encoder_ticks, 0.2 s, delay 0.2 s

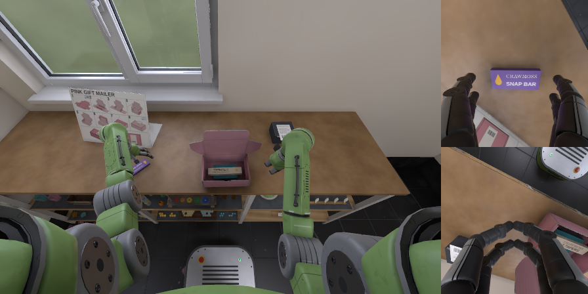R joints 7 -31 68 78 49 -131 -75, 466 -237 943, 20 0 -98, -43 90 -9, 0, tips 19 -8 146, 18 4 146, -18 5 146, -18 -8 146. L joints 26 11 47 32 32 -105 -39, 543 433 842, 5 5 -100, -70 71 0, 126, tips 19 74 147, 18 -74 147, -18 -74 147, -18 74 147. Torso joints 762. Base. Head 0 54. Camera 106 1 1599, 58 0 -81, 0 -100 0
2124,1696,2826,2933,2602,562,1196,0,19,-8,146,18,4,146,-18,5,146,-18,-8,146,2348,2174,2586,2416,2411,854,1609,126,19,74,147,18,-74,147,-18,-74,147,-18,74,147,762,0,0,2048,2049,2667

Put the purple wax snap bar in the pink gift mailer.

2124,1696,2826,2933,2602,562,1196,0,19,-6,145,18,1,145,-18,2,145,-18,-4,145,2349,2194,2531,2406,2380,919,1580,126,19,74,147,18,-74,147,-18,-74,147,-18,74,147,762,0,0,2048,2049,2667
